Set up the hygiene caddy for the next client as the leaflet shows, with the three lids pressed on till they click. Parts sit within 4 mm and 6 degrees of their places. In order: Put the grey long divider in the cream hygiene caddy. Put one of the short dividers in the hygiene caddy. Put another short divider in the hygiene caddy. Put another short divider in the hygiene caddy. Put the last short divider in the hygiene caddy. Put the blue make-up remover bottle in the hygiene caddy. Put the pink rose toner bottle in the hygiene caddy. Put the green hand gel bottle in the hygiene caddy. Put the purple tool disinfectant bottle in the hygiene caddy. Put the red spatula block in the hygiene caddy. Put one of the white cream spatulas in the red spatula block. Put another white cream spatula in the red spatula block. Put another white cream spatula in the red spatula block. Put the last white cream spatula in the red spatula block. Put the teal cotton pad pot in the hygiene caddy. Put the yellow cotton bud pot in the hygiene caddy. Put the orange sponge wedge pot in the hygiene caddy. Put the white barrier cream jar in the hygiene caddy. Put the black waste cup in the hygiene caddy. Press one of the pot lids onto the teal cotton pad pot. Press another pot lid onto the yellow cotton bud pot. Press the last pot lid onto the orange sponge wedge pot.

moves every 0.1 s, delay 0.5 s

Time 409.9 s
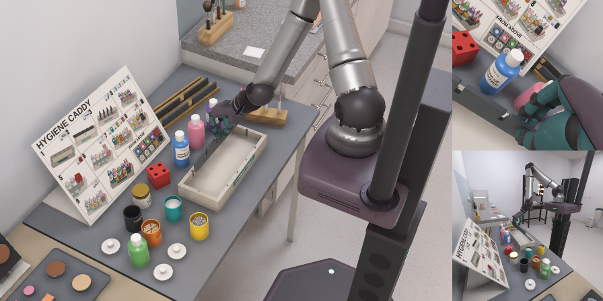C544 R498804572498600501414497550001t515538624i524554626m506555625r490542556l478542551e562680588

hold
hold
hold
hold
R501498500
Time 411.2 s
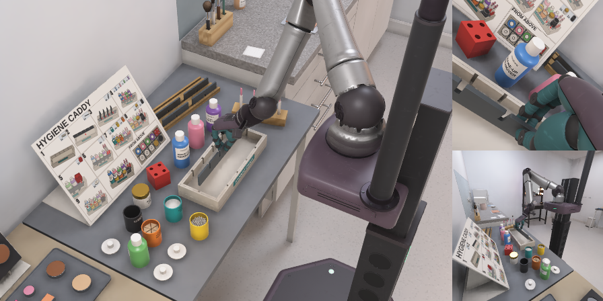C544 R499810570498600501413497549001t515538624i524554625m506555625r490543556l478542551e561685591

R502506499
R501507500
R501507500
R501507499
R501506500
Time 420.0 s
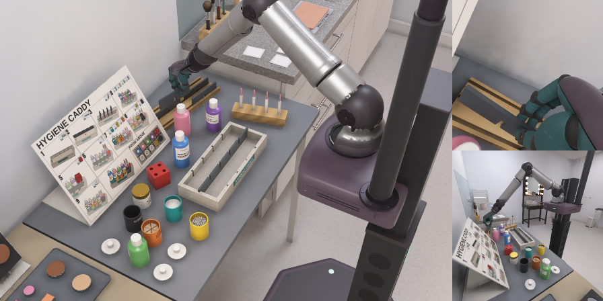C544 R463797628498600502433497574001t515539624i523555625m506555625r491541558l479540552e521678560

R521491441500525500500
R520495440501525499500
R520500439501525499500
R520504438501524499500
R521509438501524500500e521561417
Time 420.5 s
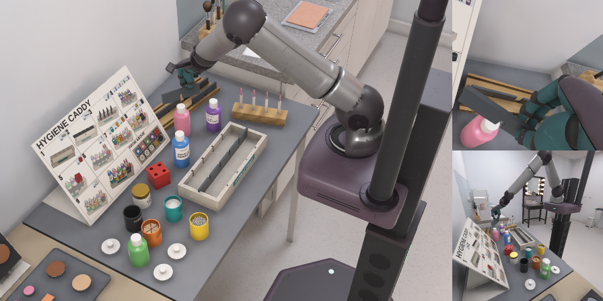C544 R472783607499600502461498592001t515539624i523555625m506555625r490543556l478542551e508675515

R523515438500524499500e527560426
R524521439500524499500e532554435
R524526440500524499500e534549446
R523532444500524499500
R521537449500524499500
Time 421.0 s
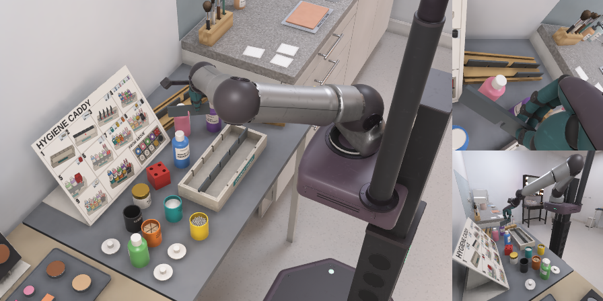C544 R480783581499600503495497600001t515539624i523555625m506555625r490543556l478542551e509697473

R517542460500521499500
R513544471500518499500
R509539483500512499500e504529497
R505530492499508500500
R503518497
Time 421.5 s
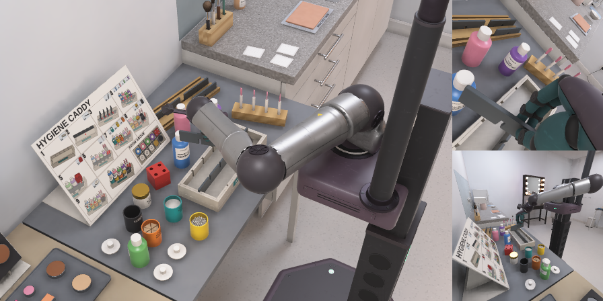C544 R489793556500600503529497596001t515539624i523555625m506555625r490543556l478542551e522717451

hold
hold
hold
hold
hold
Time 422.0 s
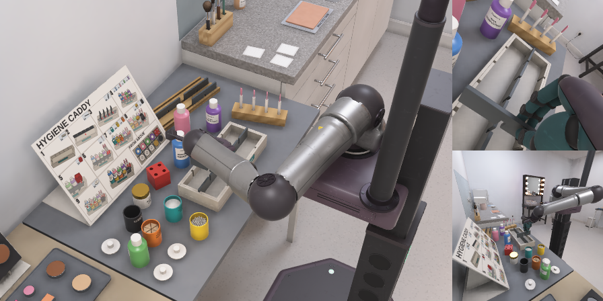C544 R493808546501600503549497587001t515539624i523555625m506555625r490543556l478542551e524727449

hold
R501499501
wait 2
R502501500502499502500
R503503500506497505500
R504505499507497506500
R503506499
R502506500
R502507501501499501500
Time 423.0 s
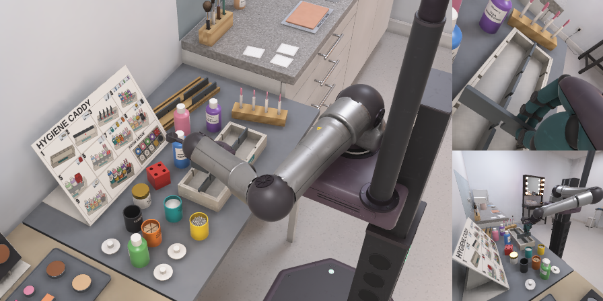C544 R493810546501600503549497587001t515539624i523555625m506555625r490543556l478542551e524728449

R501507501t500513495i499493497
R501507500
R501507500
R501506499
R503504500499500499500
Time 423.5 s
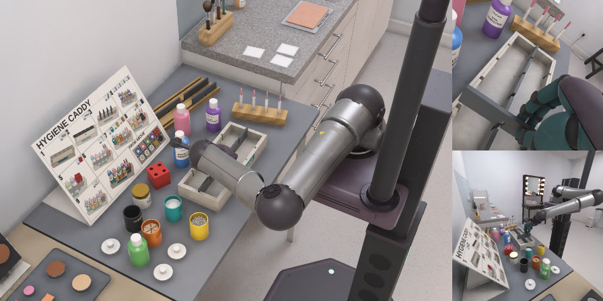C544 R493812546496600509547494588001t515539624i523555625m506555625r490543556l478542551e528731446

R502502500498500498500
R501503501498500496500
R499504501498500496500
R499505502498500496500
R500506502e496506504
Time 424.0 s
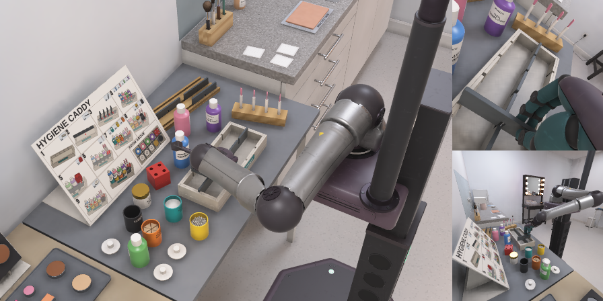C544 R494815546496599509546494588001t515538624i524555625m506554625r490543556l478542551e529733446

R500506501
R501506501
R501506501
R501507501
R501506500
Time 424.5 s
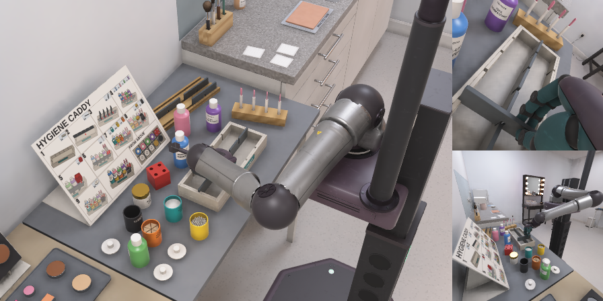C544 R493817546501600506546494589001t515538624i524555625m506554625r490543556l478542551e526733448

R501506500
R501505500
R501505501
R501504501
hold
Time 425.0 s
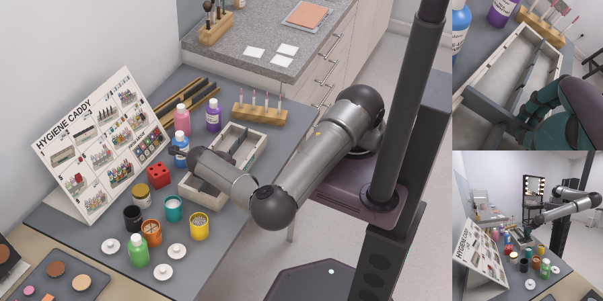C544 R493820546501600506546494589001t515538624i524555625m506554625r490543556l478542551e525735448

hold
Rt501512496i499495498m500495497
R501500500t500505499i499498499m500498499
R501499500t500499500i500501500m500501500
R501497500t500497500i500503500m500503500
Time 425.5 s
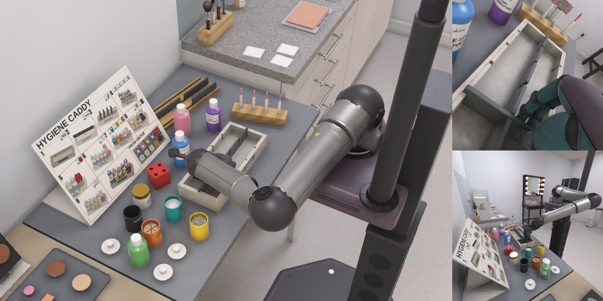C544 R493822546501600506546494589001t515538624i524555625m506554625r490543556l478542551e525736449

R501489500t500495500i500504500m500504500
R500478502500498500500
R497466509500493500500m500504500r500499502l500499501e500480497
R493458519500487500500i500501500r500498506l501498505e495473501
R487457534499482500500i500501501r500499505l500498504e484470511
R482460546499479500500i500501501r500499503l501498504
R477465556500478500500i500501500r500500502l501498503
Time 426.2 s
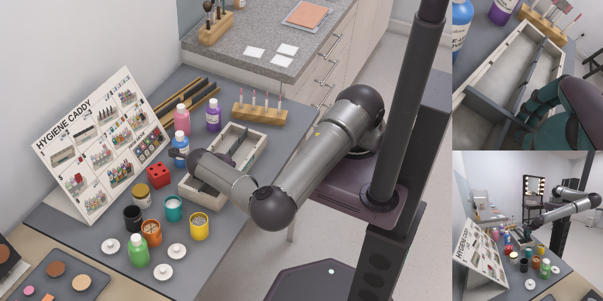C544 R493820546501600506546494589009t515534624i523559625m506558625r490543556l478542551e525734448

R475470561500477500500r500500502
R474475563500477500500r500500502l500500502
R474478564500477500500r500500502e463453566
R475482565500477501500r500500502e468451575
R475485566500477501500r500500502l500501501e475448586
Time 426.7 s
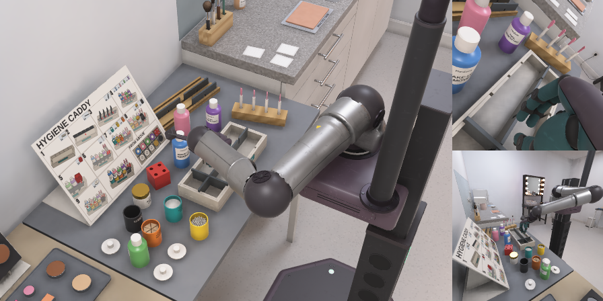C544 R488804558500600505526496597013t515532624i523561626m506561625r490541561l479539556e518721455

R475490567500477501500
R474493568500476500500r500499501
R473498568500476501500
R473503568500476501500
R472509566501476501500
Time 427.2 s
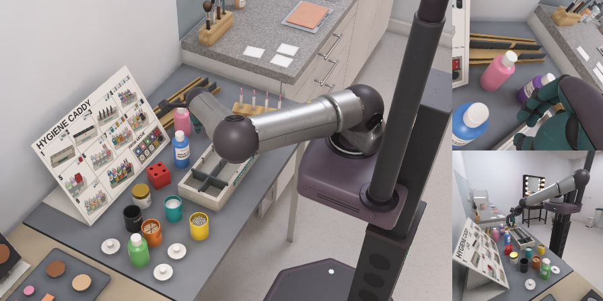C544 R477795584499600503493497600014t515532624i523561625m506561625r490541565l479539558e503701483

R472515565501476501500
R472522562500476501500e521521594
R474529559500476501500e518538583
R478535549500478502500e516546568
R483539537500481502500e514550555
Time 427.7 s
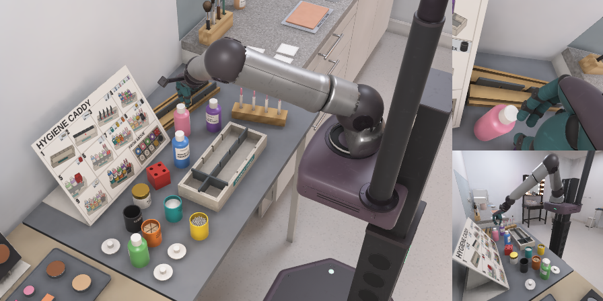C544 R466794612499600502460498591014t515532624i523561625m506561625r490540566l478539559e504685528

R489536522499486502500e512542539
R494530511499491501500e509532526
R497519503e505520515
R499509500500498501500e502510506
Re500505502
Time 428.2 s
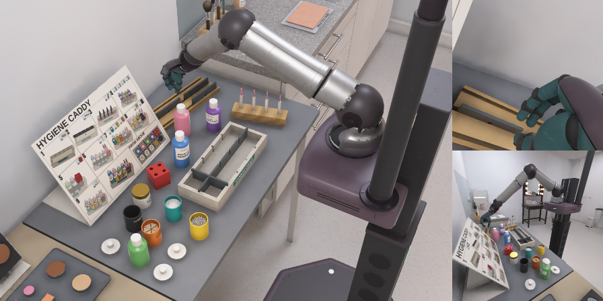C544 R456805637499600503432497573014t515532624i523561625m506561625r490540566l478539559e510699560

R500500499
hold
hold
hold
hold
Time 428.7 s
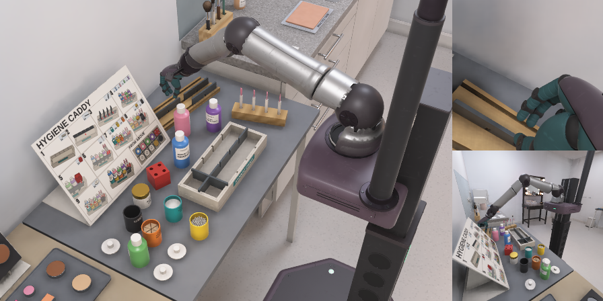C544 R454815641498600502424498565014t515532624i523561625m506561625r490540566l478539559e513707567

R501499498
hold
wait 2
R501509499
R501518499
R501524499
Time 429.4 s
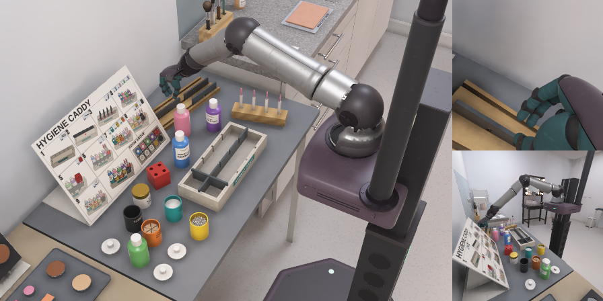C544 R453815641498600502424497565014t515532624i523561625m506561625r490540566l478539559e513707567

R501523500
R501518500
R501514500
R501508499
hold
hold
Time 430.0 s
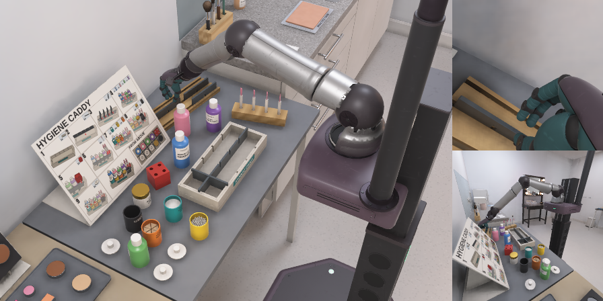C544 R453821641498600502424497565014t515532624i523561625m506561625r490540566l478539559e513712569

Rt500505500i500496500m500496500
hold
Rt500505500i500496500m500496500
Rt500505500i500496500m500496500
Rt500505500i500496500m500496500
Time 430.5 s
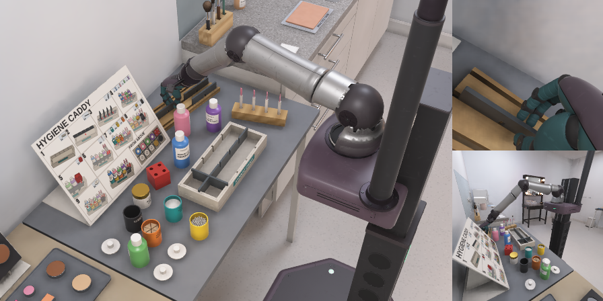C544 R453825641498600502424497565014t515532624i523561625m506561625r490540566l478539559e513715570

Rt500502499i500499500m500499500
Rt501507498i499498499m500498499r500500499
Rt501513495i499496498m500496497r500500497l500500497
R501499500t502515494i499494497m499494496l501500497
R501493500r500500497
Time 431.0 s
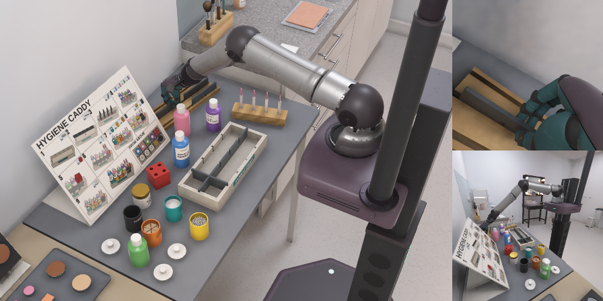C544 R453825641498600502424497565003t515538625i524556626m506556625r490540566l478539559e513715570

R501485499i498492497m499492497r500500497l501501498
R502474498500503500500r500500497l501501498
R504465494500506500500r500500497l500500498
R510455486500512500500i499493498m500494497r500500497l500500498
R517448477500517500500
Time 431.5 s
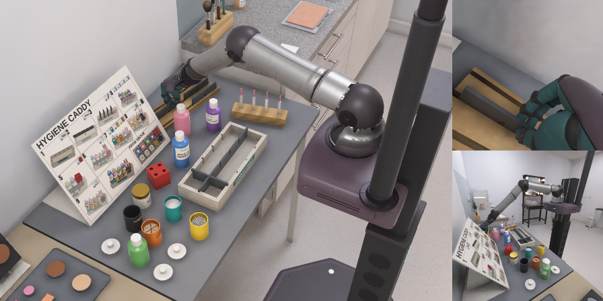C544 R453825641498600502424497565001t515540624i524556625m506556625r490540563l479539557e513715570

R524444470500521500500t501514495r500501498l500501498
R530445466500522500500
R534448464500523499500
R537452461500523499500r499501499l500501499e482474415
R540458458500523499500e483486409
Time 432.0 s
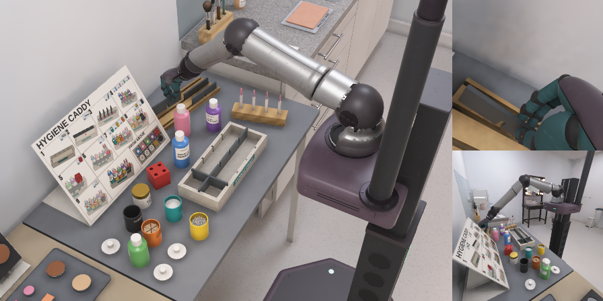C544 R454815639498600502428497570001t515539624i523556625m506555625r491540559l479540554e512705565

R542465454500524500500
R543475450500524500500r500502499
R542485446500525499500
R540494443500525499500
R537500441500525499500e500543407
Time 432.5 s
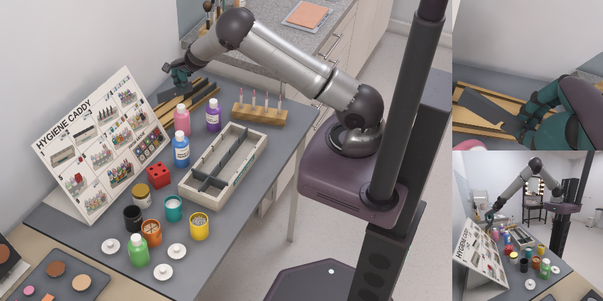C544 R467792623499600503456497590001t515539624i524556625m506555625r490541557l478541551e506683532

R534506439500524499500e507549411
R530512438500524499500e514554416
R527518438500523499500e521555423
R524523438500523499500
R522528441500523499500
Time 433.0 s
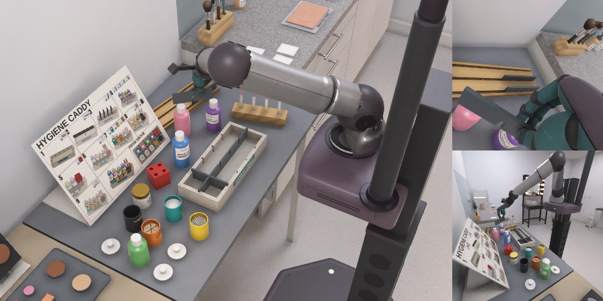C544 R483784601499600503489497599001t515539624i524556625m506555625r490543556l478542551e503689495

R520534445500523500500
R518539456500521500500
R515542469500518499500e514539480
R510537482500513499500
R506530492500508499500
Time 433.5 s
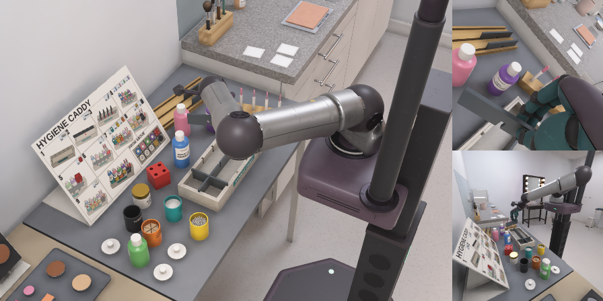C544 R494790575500600503523497597001t515539624i524556625m506555625r490543556l478542551e511710464

R503518497
hold
hold
hold
hold
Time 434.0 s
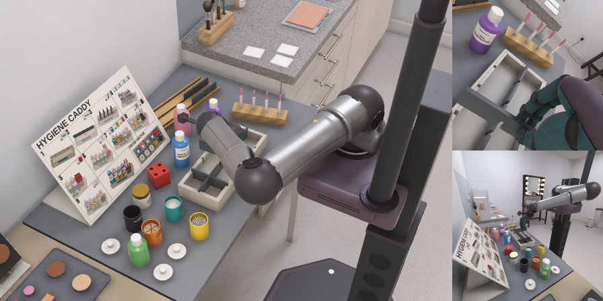C544 R500806560502600503547496588001t515539624i524556625m506555625r490543556l478542551e517725455

hold
hold
R501500501
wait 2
R502501500502500502500
R503503500505500505500
R503504499507500507500
R502506499506500505500
R502506500504500503500i499492497
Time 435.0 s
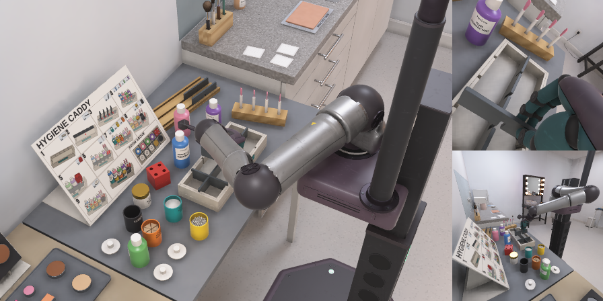C544 R500810560502600503549496587001t515539624i524556625m506555625r490543556l478542551e517726456

R501507500
R501507500e502509500
R501507500
R502507500
R503505500
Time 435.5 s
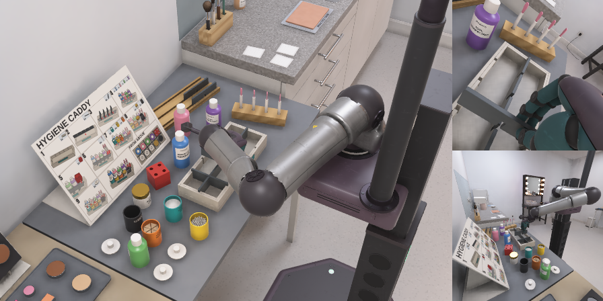C544 R501811560496599510549493587001t515539624i524555625m506555625r490543556l478542551e520730452

R504504499
R503502500499500498500
R501502501498500497500
R499503502497500496500
R499505502498500496500
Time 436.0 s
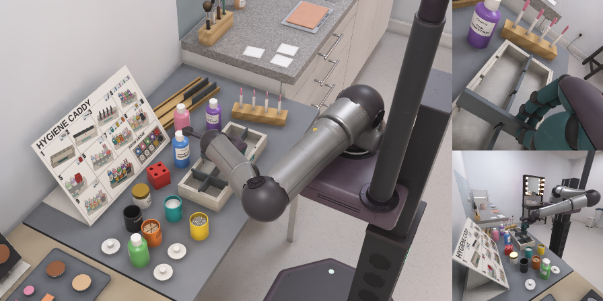C544 R501814559496599511549493587001t515539624i524555625m506555625r490543556l478542551e521732452

R499506501
R500506501
R500506501
R501506501499500500500
R501507501
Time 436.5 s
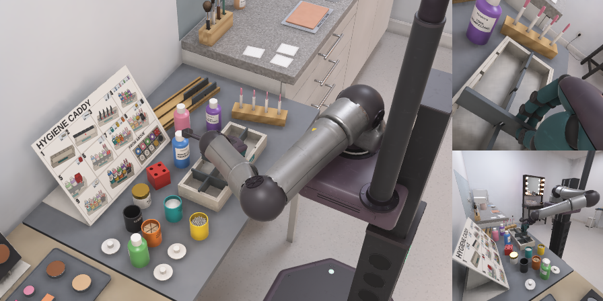C544 R501816559499600508549493587001t515539624i524555625m506555625r490543556l478542551e519733454

R501507500
R501506500
R501505500
R501505501
R501505501
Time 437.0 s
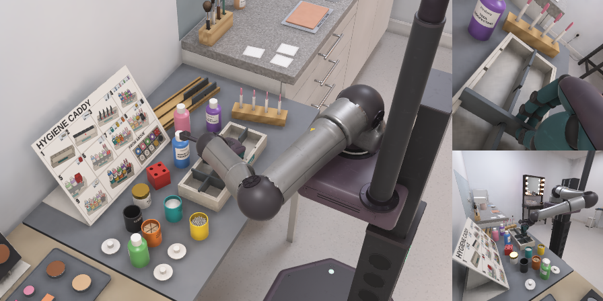C544 R501819560501600508549493587001t515539624i524555625m506555625r490543556l478542551e518734455

hold
hold
Rt502511497i498494498m500495498
R501500500t501504499i499498499m500498499
Rt500499500i500501500m500501500
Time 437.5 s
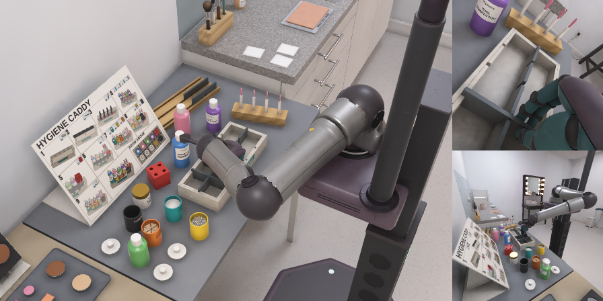C544 R500822560501600507549493587001t515539624i524555625m506555625r490543556l478542551e518736455

R501498500t500497500i501503500m500503500
R501490501t500496500i501505500m500505500e503498496
R501480502500498500500i500504500
R501469508500494502500t500497500m500502500r500499502l500499501
R499464517498489504500r500498506l500498505
R497463530496484507500r500499504l500499504
R495466540495481508500m500501500r500497504l500499502e468434541
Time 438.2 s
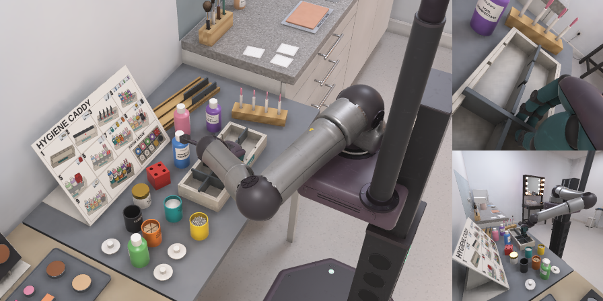C544 R500821560501600507549493587008t515536624i525558625m506559625r490543556l478542551e518735455

R495473542496482508500r500498504l501498503
R496480538497484507500
R497485534497487506500
R497487532497488505500r500501501l500500501
R497489532497489504500r500501501l500501501e489467553
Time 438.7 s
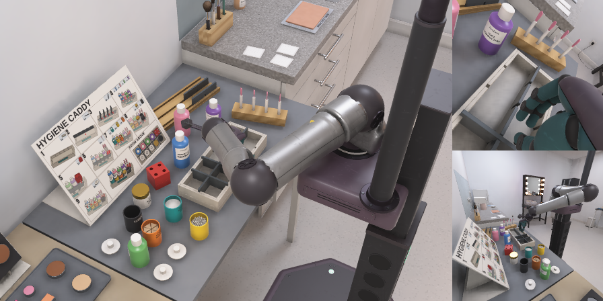C544 R499808567494600503534500594013t515533624i524561625m506561625r490541561l478540555e512718461

R497490532497488504500r500501501e490485543
R496491532497488504500r500500501l500501501
R495491535497487505500
R493491545496485505500
R493491556495481505500
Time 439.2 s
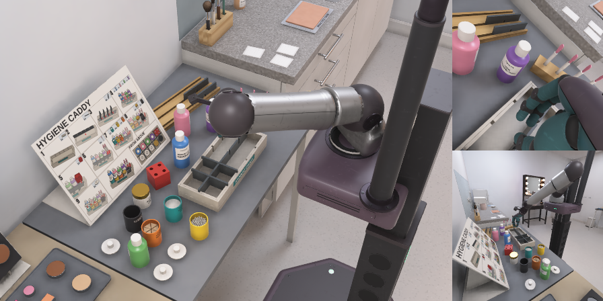C544 R496801582485599495515507599013t515533624i524561625m506562625r490540565l479538558e503695487

R492491564494479504500
R492493567495478504500e495514578
R493496567497478502500e500517575
R493500566498478501500e505521573
R493504566501478500500e509524570
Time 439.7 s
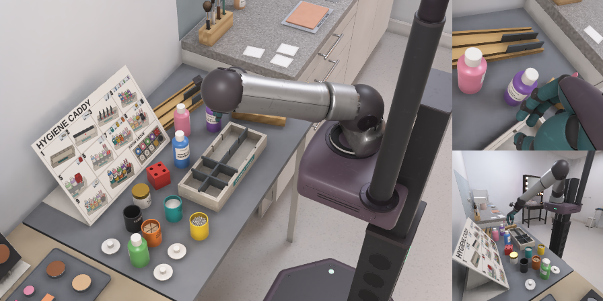C544 R493798598481597486494513599013t515533624i524561625m506562625r490540566l478539559e498697505

R493507566502478499500e513527566
R493511564505479498500
R493515562507479498500
R493520559509479498500
R493524555510479499500
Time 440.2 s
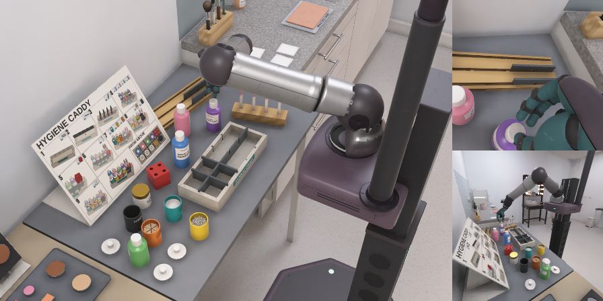C544 R490796623485596476466517592013t515533624i524561625m506562625r490540566l478539559e498702530

R494528546512481499500
R495530536512484500500
R496529522512488500500e511530514
R498525511511492500500e504522504
R499516503509496501500
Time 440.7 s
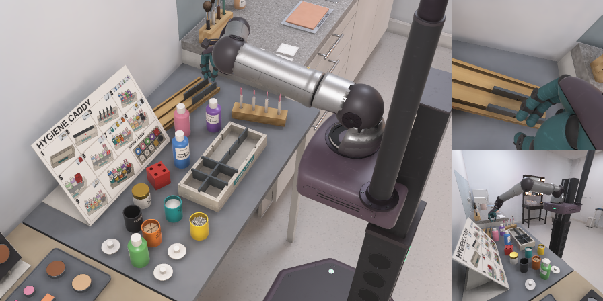C544 R487803652496598482437512577013t515533624i524561625m506562625r490540566l478539559e507717561

hold
hold
hold
hold
hold
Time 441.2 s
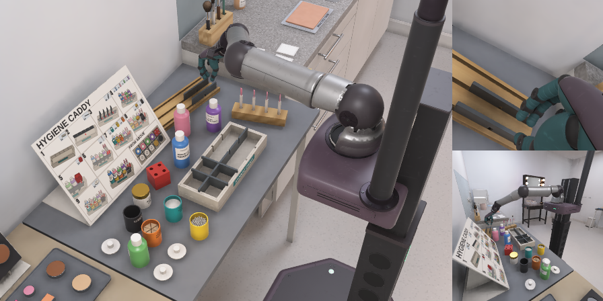C544 R486814663499600495425502566013t515533624i524561625m506562625r490540566l478539559e512726569

hold
R500499499
R500499498
hold
hold
R500499499
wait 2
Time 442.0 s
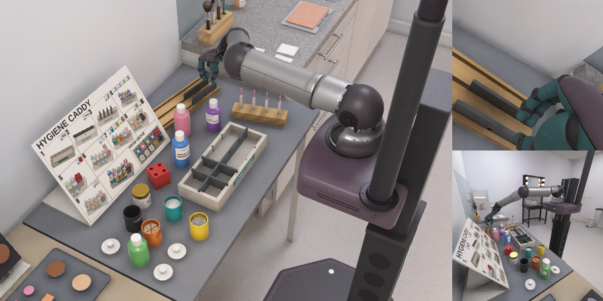C544 R486815663498600498424499566013t515533624i524561625m506562625r490540566l478539559e512727568

R500508499502500500500
R500517499503499500500
R500524498503499500500
R501523499
R501519499
R501514500
R501508500
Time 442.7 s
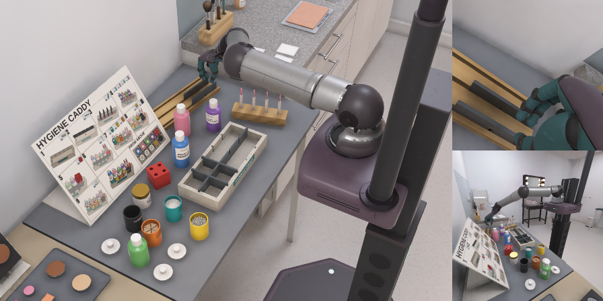C544 R485816663498600499424499566013t515533624i524561625m506562625r490540566l478539559e511728568

hold
R501501499
Rt500505500i499495500m500496500
hold
Rt500505500i500495500m500496501
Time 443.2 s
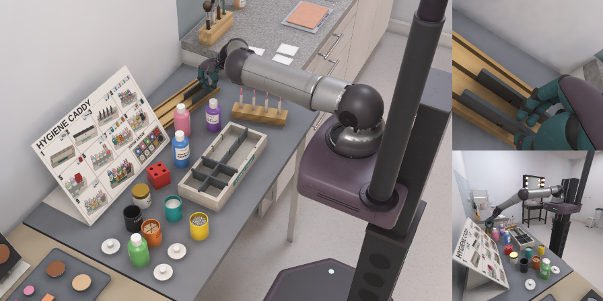C544 R485825663498600501424497565013t515533624i524561625m506562625r490540566l478539559e513733569

Rt500505500i500495500m500496500
Rt501500500i500499500m500495500
Rm500495500
Rt501507498i499496499m500499499
Rt501514496i499494498m499498498r500501498l501500499
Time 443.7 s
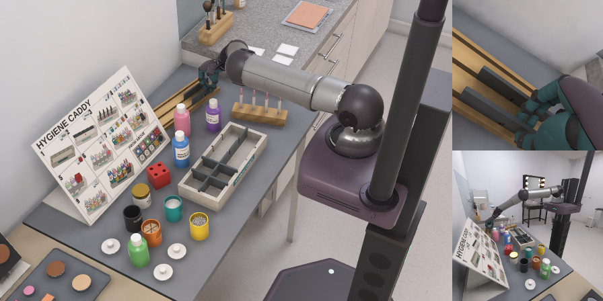C544 R485825663498600501424497565005t515537624i523557625m506558625r490540566l478539559e513733569

Rt501518494i499492497m499496497r500500497l501500497
Ri498491497m499493497r500500497
R501498499r500500497l500500497
R501493499r500500497e498500497
R501486499r500500497l500501498
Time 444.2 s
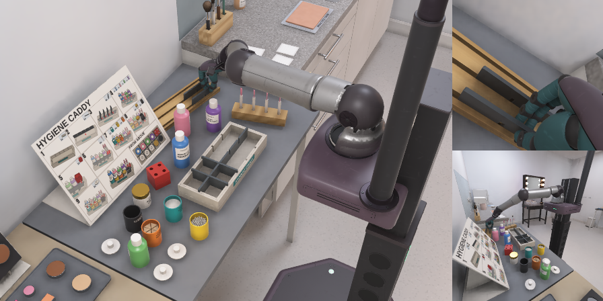C544 R485825663498600501424497565003t515537625i524555626m507555626r490540566l478539559e513733569

R501477498500502500500
R502468495500505500500m500494497r500501497l500501498
R504460485500511500500
R507455474500516500500e474464460
R510454463500520500500r499501498l500501498
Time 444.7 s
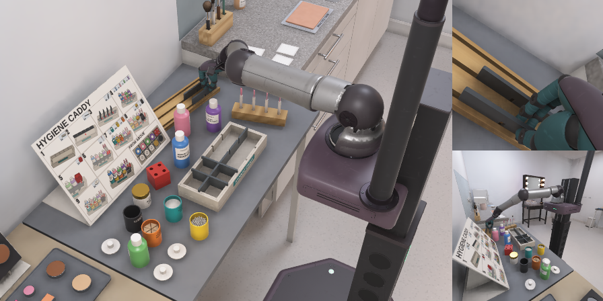C544 R485825663498600501424497565001t515539625i524555626m506555625r490540561l479540555e512732568

R512454456500522500500
R513456451500523499500
R514458448500523499500r500502499
R515463445500524499500e489462434
R516468443500524500500e494466433
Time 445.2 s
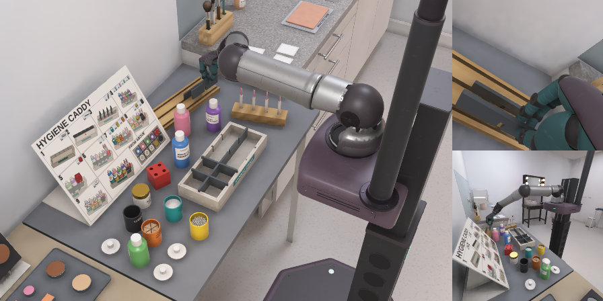C544 R487810658498600502433497574001t515539625i524554626m506555625r490541558l479541553e504720556

R517475441499524500500e498471433
R518482439499523500500e502476434
R518490437499523499500e505483434
R518497436500523499500e506496430
R518504436500523499500e506514426
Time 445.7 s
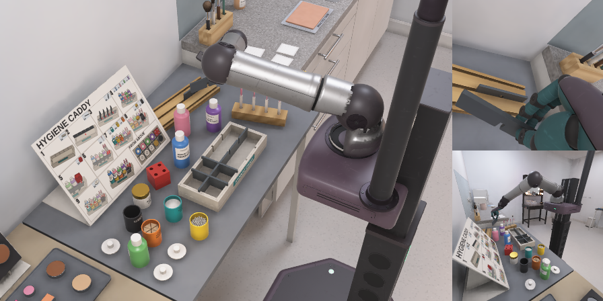C544 R492793637499600503461497592001t515539625i524554626m506555625r490543556l478542551e497702530

R518510437500523499500e508530424
R518517439500524499500e511543423
R517522441500524499500e515552429
R517526443500524500500e520555435
R516529447500524500500
